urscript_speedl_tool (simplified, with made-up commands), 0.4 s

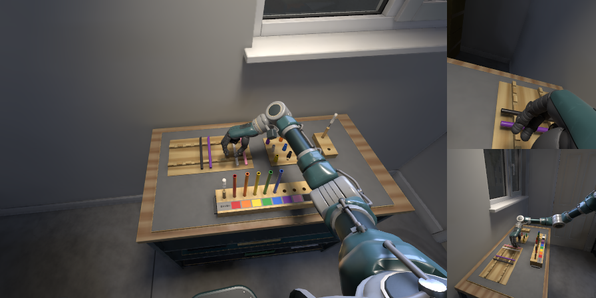R 30 611 455, -26 93 -27, -95 -21 22, 19, tips 15 30 124, 24 64 125, 6 63 125, -10 41 66, -21 39 60. Base. Head -10 52. Camera 716, 0 79 61, 100 0 0

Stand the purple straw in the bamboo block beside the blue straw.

speedl(in_tool([-0.048, 0.109, 0.061, 0.31, -0.51, -0.40]), a=5)
rq_move(206)
set_thumb([0.000, 0.000, 0.000])
set_index([0.000, 0.000, 0.000])
set_middle([0.000, 0.000, 0.000])
set_ring([0.000, 0.000, 0.000])
set_little([0.000, 0.000, 0.000])
set_base([0.000, 0.000, 0.000])
set_head([0.00, 0.00])
